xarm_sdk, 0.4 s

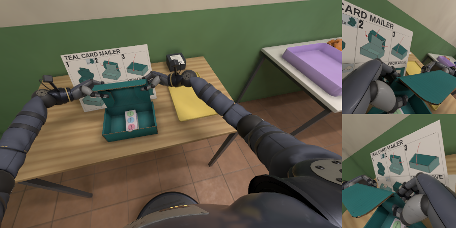R 627 -8 965, -19 91 -38, 98 21 1, 5, tips 15 35 122, 21 55 124, 4 56 124, -12 55 121, -28 56 109. L 633 148 966, -28 -88 -38, -95 30 -1, 19, tips 14 -26 124, 21 -62 125, 4 -59 125, -13 -56 122, -28 -58 109. Base. Head -15 54. Camera 122 -18 1413, 57 -15 -81, -25 -97 0
right.set_servo_cartesian([626.7, -7.9, 965.2, 178.2, -67.9, 104.0])
right.set_gripper_position(45)
right.move_thumb(15.0, 35.4, 122.2)
right.move_index(20.6, 55.4, 124.2)
right.move_middle(4.0, 55.6, 123.8)
right.move_ring(-12.1, 54.6, 121.3)
right.move_little(-27.6, 56.2, 108.9)
left.set_servo_cartesian([633.4, 147.8, 965.5, -178.1, -67.9, -109.5])
left.set_gripper_position(169)
left.move_thumb(14.5, -26.0, 124.3)
left.move_index(20.8, -61.8, 124.8)
left.move_middle(3.7, -58.5, 125.3)
left.move_ring(-12.8, -56.0, 122.0)
left.move_little(-27.9, -57.5, 109.4)
base.move(0.0, 0.0, 0.0)
head.move(-14.6, 53.6)

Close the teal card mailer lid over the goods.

right.set_servo_cartesian([588.8, -6.2, 956.1, 141.8, -56.3, 136.5])
right.set_gripper_position(0)
right.move_thumb(16.4, 51.1, 116.5)
right.move_index(20.4, 41.8, 119.1)
right.move_middle(4.0, 49.8, 122.5)
right.move_ring(-12.1, 51.4, 121.3)
right.move_little(-27.6, 54.1, 108.8)
left.set_servo_cartesian([596.0, 150.6, 955.6, -142.3, -56.4, -141.4])
left.set_gripper_position(0)
left.move_thumb(16.9, -50.0, 117.2)
left.move_index(20.5, -47.4, 120.7)
left.move_middle(4.7, -48.1, 120.9)
left.move_ring(-11.7, -52.7, 120.0)
left.move_little(-28.0, -56.5, 109.4)
base.move(-0.1, 0.0, 0.0)
